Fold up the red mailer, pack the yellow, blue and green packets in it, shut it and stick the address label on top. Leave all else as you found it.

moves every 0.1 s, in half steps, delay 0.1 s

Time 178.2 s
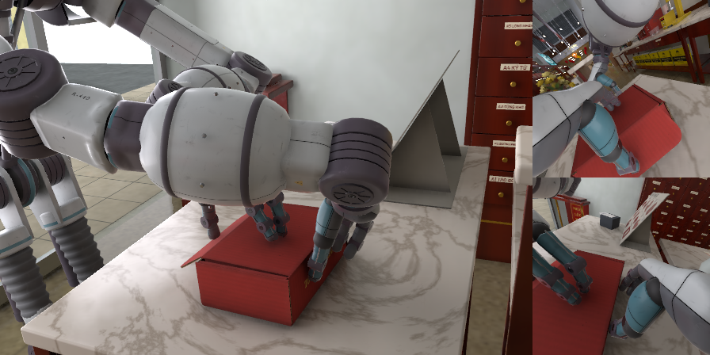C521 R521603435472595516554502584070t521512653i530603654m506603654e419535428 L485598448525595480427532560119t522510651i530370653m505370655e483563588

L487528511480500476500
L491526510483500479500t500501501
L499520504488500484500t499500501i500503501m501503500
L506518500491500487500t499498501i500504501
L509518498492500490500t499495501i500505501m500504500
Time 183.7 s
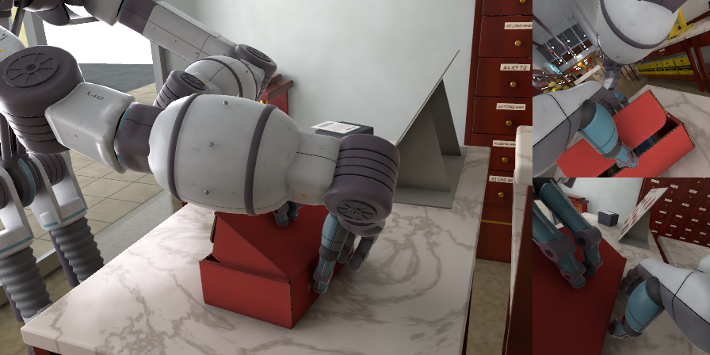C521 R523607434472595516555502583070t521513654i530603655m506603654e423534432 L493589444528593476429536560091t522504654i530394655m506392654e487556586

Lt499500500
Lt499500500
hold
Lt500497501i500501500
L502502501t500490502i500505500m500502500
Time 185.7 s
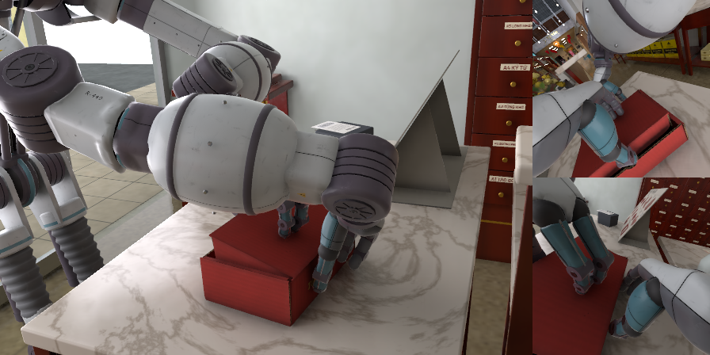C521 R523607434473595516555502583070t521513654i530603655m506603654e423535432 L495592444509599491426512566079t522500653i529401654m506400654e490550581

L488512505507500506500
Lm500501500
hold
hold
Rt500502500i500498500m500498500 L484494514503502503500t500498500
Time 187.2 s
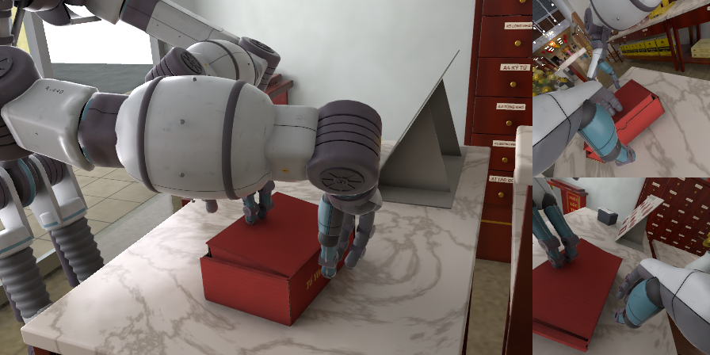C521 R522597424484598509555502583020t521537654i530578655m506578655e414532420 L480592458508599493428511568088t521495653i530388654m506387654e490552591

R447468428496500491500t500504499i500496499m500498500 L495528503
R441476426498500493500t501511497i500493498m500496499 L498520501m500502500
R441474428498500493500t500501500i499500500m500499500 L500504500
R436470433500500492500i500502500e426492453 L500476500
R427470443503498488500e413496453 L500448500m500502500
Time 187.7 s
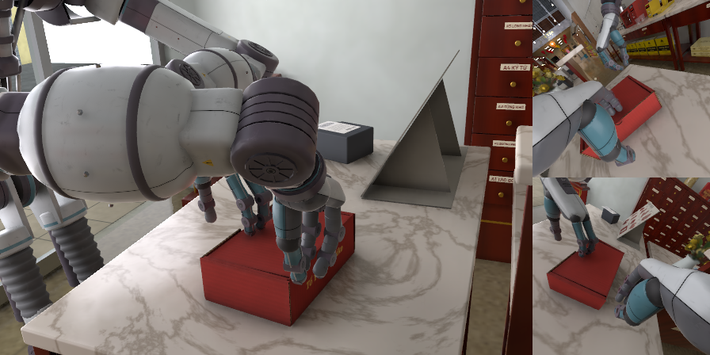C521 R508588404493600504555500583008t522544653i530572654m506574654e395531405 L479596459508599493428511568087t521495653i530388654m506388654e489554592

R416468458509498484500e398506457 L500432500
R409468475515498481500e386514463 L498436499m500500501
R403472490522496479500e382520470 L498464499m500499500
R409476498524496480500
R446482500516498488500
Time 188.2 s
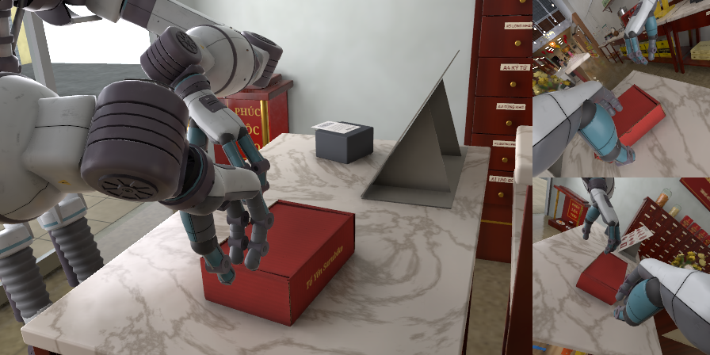C521 R485579396510598516552481583013t521541654i530575654m506574654e366533393 L479582459508599493428511568087t521495653i530388654m506388655e492549590

R483496502507498496500
hold
hold
L500500500
hold
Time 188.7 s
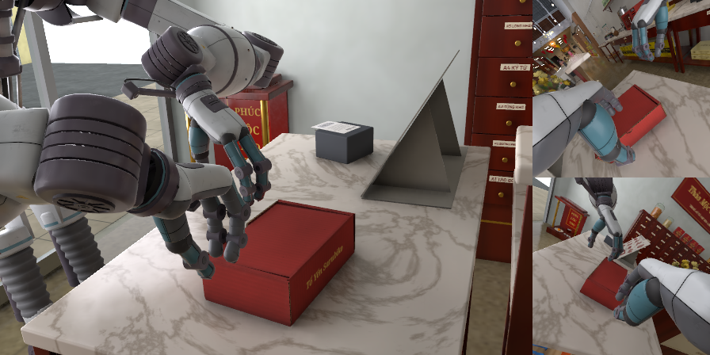C521 R481578396514597522550474583013t521541654i530575654m506574654e357534392 L480582459508599493428510568087t521495653i530388654m506388654e492549590

L496498501
R498502501 L496498499
L498500499
hold
hold
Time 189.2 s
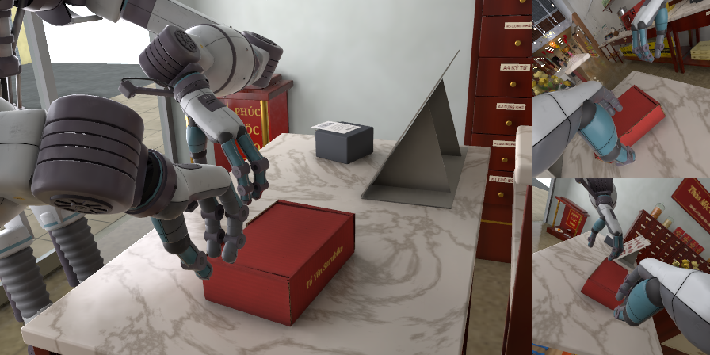C521 R480578396514597522550474583013t521541654i530575654m506574654e357535392 L479582459508599493428510568087t521495653i530388654m506388654e492548590

L500500500
L513504520495494495500t500495500i500504500m500504500
L539510554489486487500t500492500i500508500m500507500
L557514580486480482500t500489500i500511500m500510500e495510594
L563514588485480477500t500489500i500511500m500511500e491504599
L561516587484480477500t500489500i500511500m500511500e486506598
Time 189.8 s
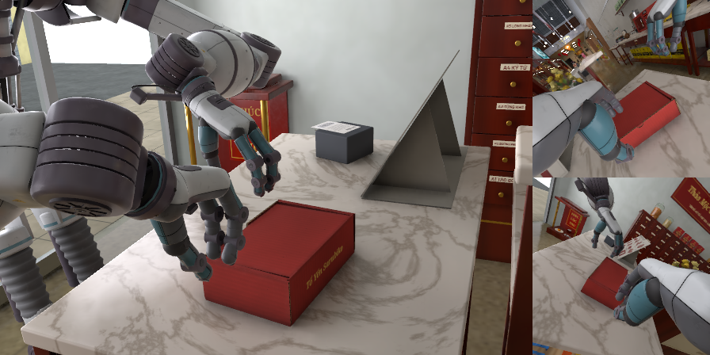C521 R480578396514597522550474583013t521541654i530575654m506574654e357535392 L486583468517598488423521560073t521488653i530396654m506394654e491550602

L560516585485480477500t500490500i500511500m500511500e482508597
L560516585485480477500t500491500i500506500m500510500e479504592
L557512586485480477500t500498500i500505500m500505500e475500591
L557512588485482477500t500498500i500504500m500504500e472498588
L556512590485482477500t500498500e472494586
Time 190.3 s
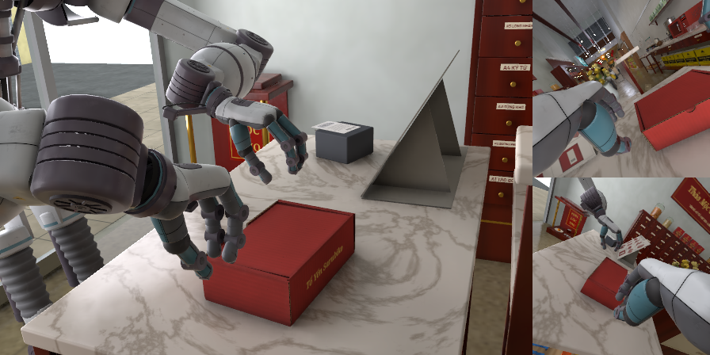C521 R480578396514597522550474583013t521541654i530575654m506574654e357535391 L503587492540589480421545541045t521475653i529409654m506410654e485551628

L554510591487484480500t501494499i500503499m500503499e472490581
L552508591487484480500t500500501i501500500m500501500e470486579
L552504591487486480500t500499500i501500500e471480577
L549502594489488478500t500491499i500506500m500503500e469474576
L542500597489490480500t500499500i500500501m500499501e469468575
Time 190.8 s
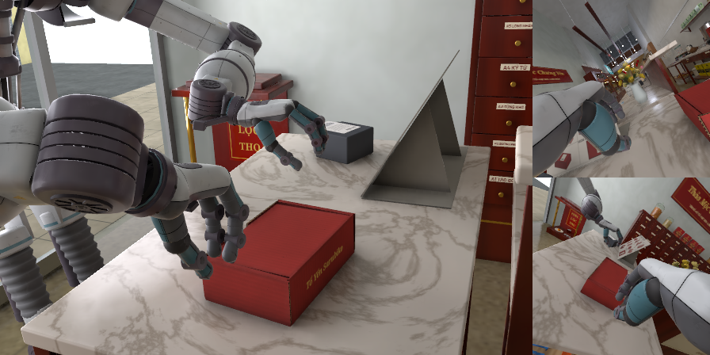C521 R480578396514597522550474583013t521541654i530575654m506574654e357535391 L520588519561576476427565521040t521473653i530412654m506412654e475546655

L540494598488492482500m500499500e469460575
L533490598492496483500i500496500e469452576
L527484599494500484500m500499500e466440580
L516476600497506487500e461424583
L507468602501512490500e456408585
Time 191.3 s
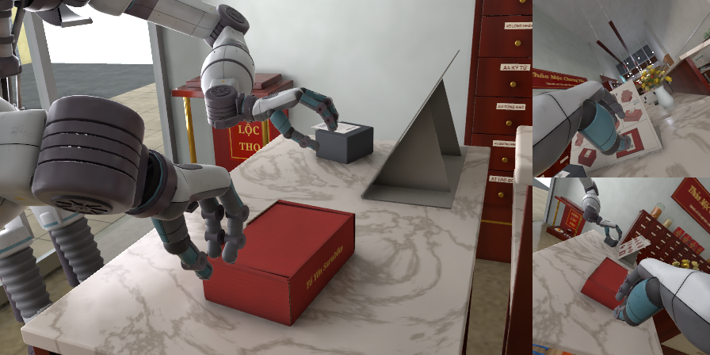C521 R481578396514597522550474583013t521541654i530575654m506574654e357535392 L528585543572564473437577513039t521472653i530412654m506412654e468535672

L499468601502514492500e453398580
L495468602502516494500
L493468600502516494500
L492482604504514495500
L492494606503514497500
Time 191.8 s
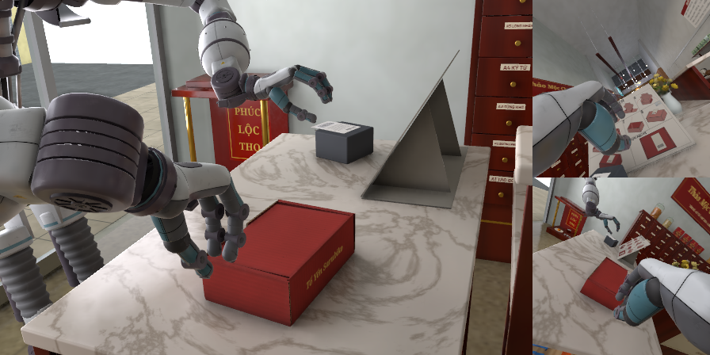C521 R480578396514597522550474583013t521541654i530575654m506574654e357535392 L527576574573559464446581523040t521472653i530412654m506412655e450502695

L494506604501512496500
L493524600501508498500
L493542595501504498500
L492552591501502498500
L493558587
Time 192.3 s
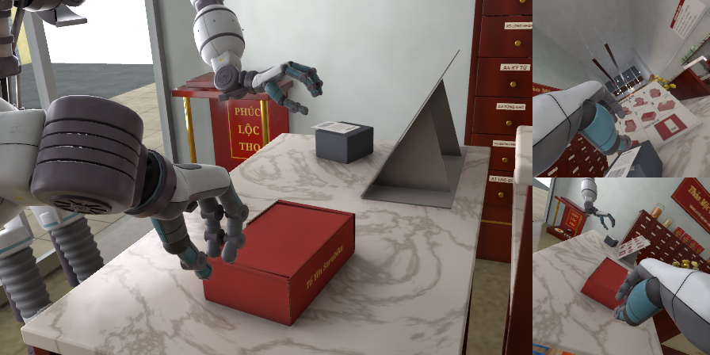C521 R480578396514597522550474583013t521541654i530575654m506574654e357535392 L524580599571557459450582528040t521472653i530412654m506412655e443488700

L501560571
L518562542
L522548518
L514522504
L502504499
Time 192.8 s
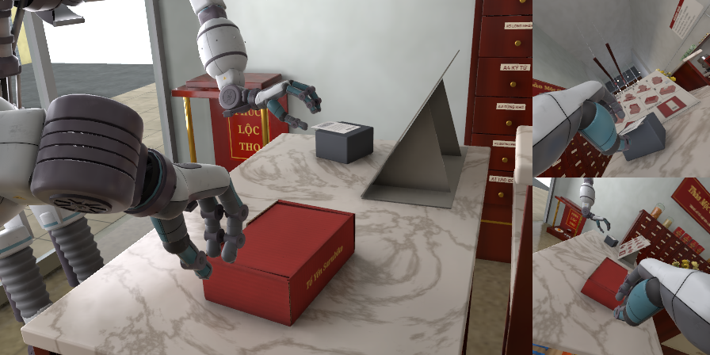C521 R480578396514597522550475583013t521541654i530575654m506574654e357535391 L526595614571557459451582528040t521472653i530412654m506412655e445493699

hold
hold
L521508483t500496500i500502500m500504500
L542516468t500494500i500504500m500505500
L539514471m500505500
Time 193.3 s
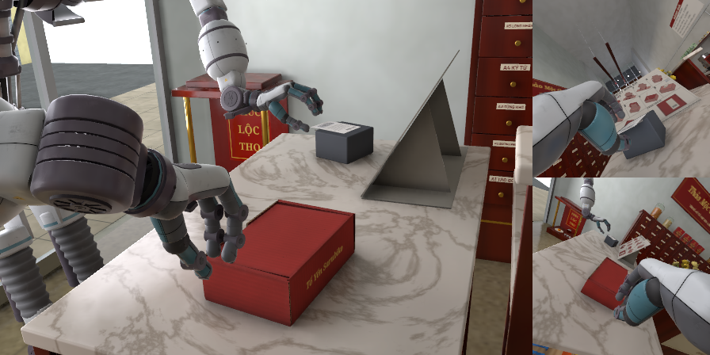C521 R480578396514597522550474583013t521541654i530575654m506574654e357535392 L527596613571557459450582528039t521471653i530412654m506412655e445495699

L521506485t500495500i500504500m500505500
L505500495t500496500i500504500m500505500
L499496498t500496500i500504500m500505500
L498496499t500496500i500504500m500505500
L500496500t500495500i500504500m500505500
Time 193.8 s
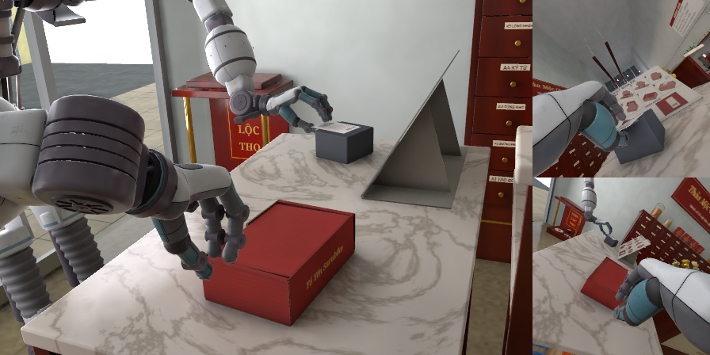C521 R480578396514597522550474583013t521541654i530575654m506574654e357535391 L533598609571557459450582528024t522463653i530419654m506421655e447499697

L502498501t500495500i500504500m500505500
L502498501t500495500i500504500m500505500
L500496500t500495500i500504500m500505500
Lt500495500i500504500m500505500
L500496500t500495500i500504500m500506500
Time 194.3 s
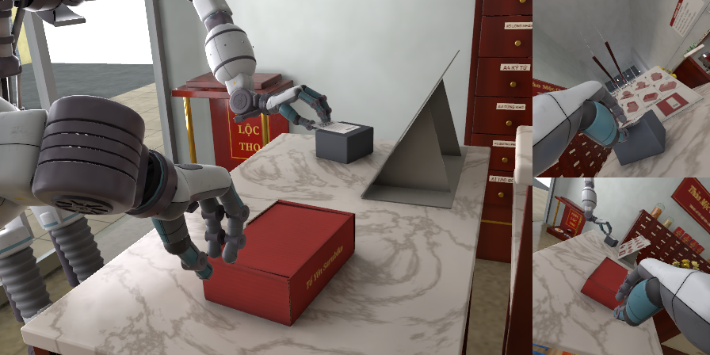C521 R481578396514597522550474583013t521541654i530575654m506574654e357535391 L533597609571557459450582528010t522456653i530424654m506428655e447498698

Lt499495500i500504500m500506500
L500498500t499499499i500504500m500501499
L502498501i500505500m500500499
Lt500500499i500505500
Li500505500
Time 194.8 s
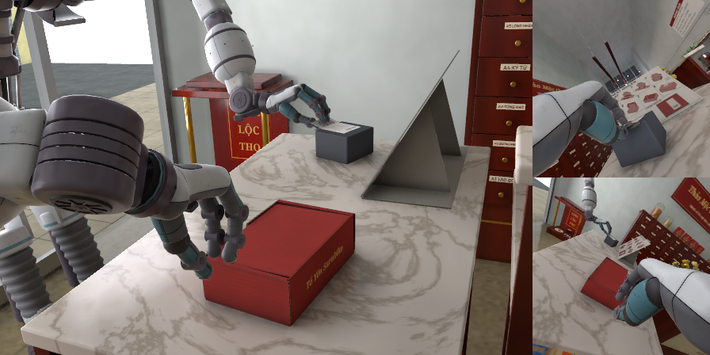C521 R480578396514597522550474583013t521541654i530575654m506574654e357535392 L533597609571557459450582528002t522453653i530431655m506432655e447498698

Lt500497499i500501499m500502499
Lt500491498i500503498m500503499
Lt501486496i500506497m500505498
hold
L502490499507500506500i499507497m501507497
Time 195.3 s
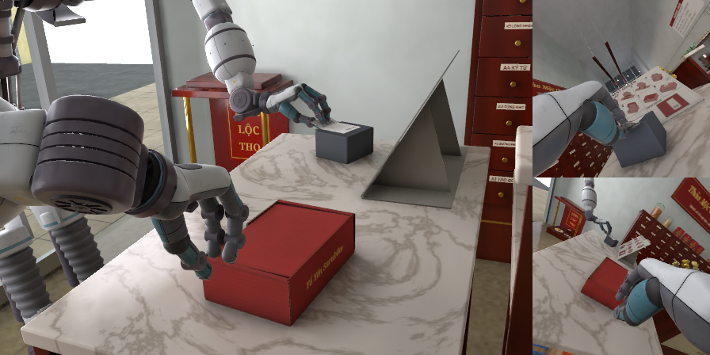C521 R480578396514597522550474583013t521541654i530575654m506574654e357535391 L533596609571557459450582528000t522452653i530434654m505431655e447498698

L508474494518500517500t501488496
L514462487524500525500
L515456481526500526500
L518452478523500523500m500502499
L523448475519500520500i500508497
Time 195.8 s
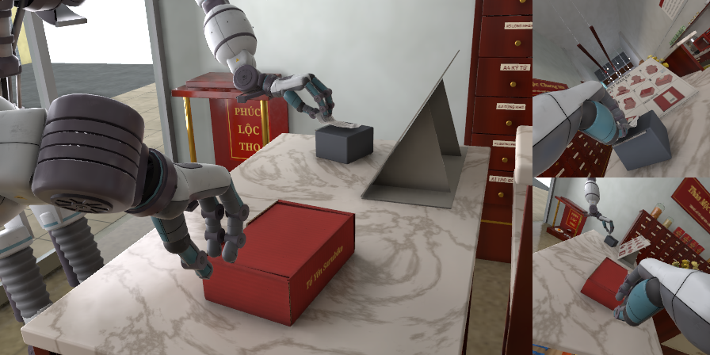C521 R480578396514597522550474583013t521541654i530575654m506574654e357535392 L536589606560575471437566542000t522449652i529434654m506435653e442485700

L526448472518500517500
L529446471516500517500
L527448470516500517500
L524452473515500514500
L523456475513500514500
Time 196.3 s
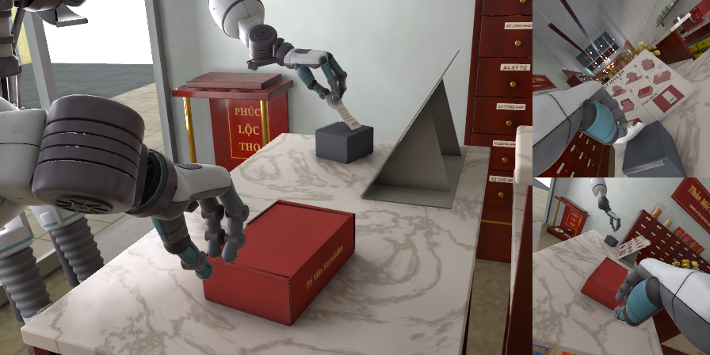C521 R480578396514597522550474583013t521541654i530575654m506574654e357535391 L542577600547586483429549550000t522449652i530435653m506435654e442480700

L523458475515500514500t501492497i500506498
L523458475515500514500i500505498m500501499
L515472481509500511500t501493498
L506488491t501494498
hold
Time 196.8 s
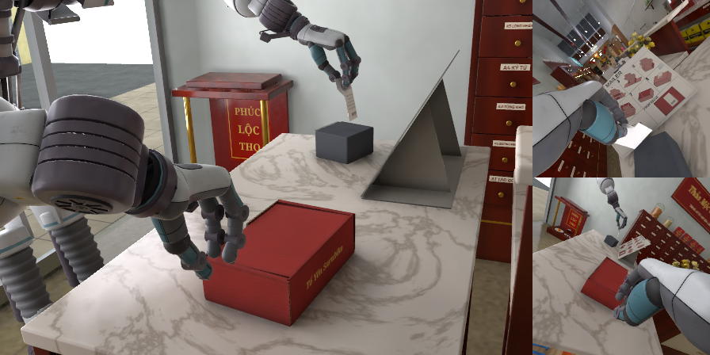C521 R481578396514597522550474583013t521541654i530575654m506574654e357535391 L548566594536593494424534555000t522449652i530434654m506435653e446478697

L499500502i499504499m500502500
hold
hold
hold
L502502501t501493498i500506498
